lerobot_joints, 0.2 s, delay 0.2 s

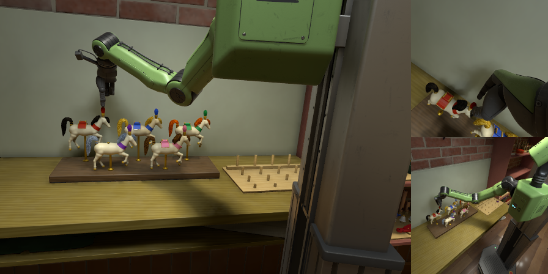R joints 33 35 83 -96 54, 566 -489 248, 2 0 -100, 38 -93 0, 10, tips 15 29 124, 15 65 125, 6 43 74, -10 40 66. Torso joints 811. Base. Camera 84 515 412, 10 -96 -25, -99 -12 7
{"j1.pos": 32.8, "j2.pos": 34.6, "j3.pos": 83.3, "j4.pos": -96.2, "j5.pos": 54.1, "grip.pos": 11, "thumb_x.pos": 15.2, "thumb_y.pos": 28.9, "thumb_z.pos": 124.0, "index_x.pos": 15.2, "index_y.pos": 64.5, "index_z.pos": 125.5, "middle_x.pos": 6.3, "middle_y.pos": 43.5, "middle_z.pos": 74.0, "ring_x.pos": -10.2, "ring_y.pos": 40.3, "ring_z.pos": 65.8, "t1.pos": 811.2, "forward.pos": 0.0, "left.pos": 0.0, "turn_left.pos": 0.0}

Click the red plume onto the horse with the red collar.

{"j1.pos": 32.8, "j2.pos": 34.6, "j3.pos": 83.2, "j4.pos": -96.2, "j5.pos": 54.1, "grip.pos": 0, "thumb_x.pos": 15.3, "thumb_y.pos": 36.1, "thumb_z.pos": 124.6, "index_x.pos": 16.5, "index_y.pos": 55.8, "index_z.pos": 125.5, "middle_x.pos": 6.7, "middle_y.pos": 43.5, "middle_z.pos": 73.7, "ring_x.pos": -10.2, "ring_y.pos": 40.3, "ring_z.pos": 65.9, "t1.pos": 811.2, "forward.pos": 0.0, "left.pos": 0.0, "turn_left.pos": 0.0}
